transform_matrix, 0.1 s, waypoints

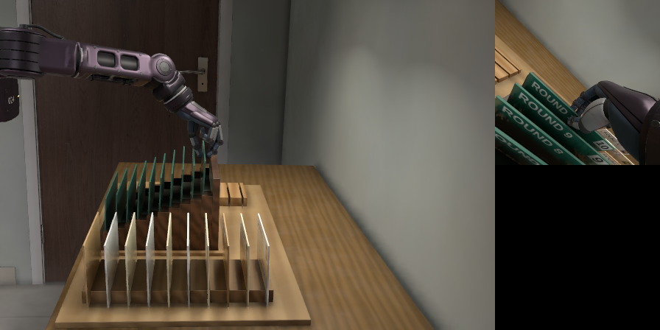R 601 -292 202, 4 -2 -100, 100 4 4, 7, tips 12 29 105, 20 49 106, 5 48 106, -8 36 47, -18 35 43. Base. Camera 567 -1555 521, 10 96 -26, 100 -9 4
matrix: -0.038 0.998 0.043 0.601 0.999 0.039 -0.019 -0.292 -0.021 0.042 -0.999 0.202; gripper: 0.007; thumb: 0.012 0.029 0.105; index: 0.020 0.049 0.106; middle: 0.005 0.048 0.106; ring: -0.008 0.036 0.047; little: -0.018 0.035 0.043
base: 0.000 0.000 0.000

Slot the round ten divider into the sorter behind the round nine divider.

matrix: -0.039 0.998 0.044 0.602 0.999 0.040 -0.019 -0.292 -0.021 0.044 -0.999 0.202; gripper: 0.008; thumb: 0.012 0.028 0.105; index: 0.019 0.049 0.105; middle: 0.005 0.049 0.106; little: -0.017 0.034 0.043
